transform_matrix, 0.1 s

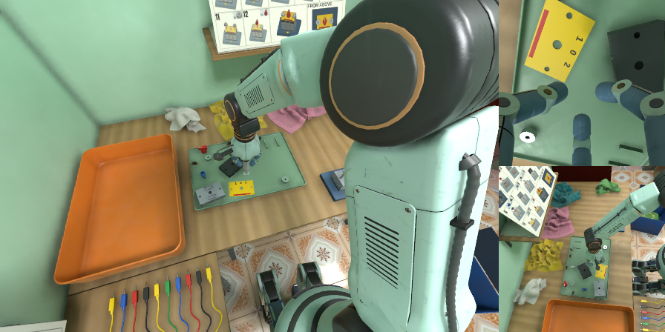R 422 140 78, -1 0 -100, 99 -13 -1, 30, tips 0 -24 147, 20 12 147, -20 12 147. Base. Camera 47 197 633, 55 -10 -83, -18 -98 0
matrix: 0.133 0.991 -0.008 0.422 0.991 -0.133 -0.004 0.140 -0.005 -0.007 -1.000 0.078; gripper: 0.030; thumb: 0.000 -0.024 0.147; index: 0.020 0.012 0.147; middle: -0.020 0.012 0.147
base: 0.000 0.000 0.000

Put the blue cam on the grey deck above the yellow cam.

matrix: -0.262 0.965 -0.005 0.437 0.965 0.262 0.001 0.200 0.002 -0.005 -1.000 0.066; gripper: 0.031; middle: -0.021 0.012 0.147
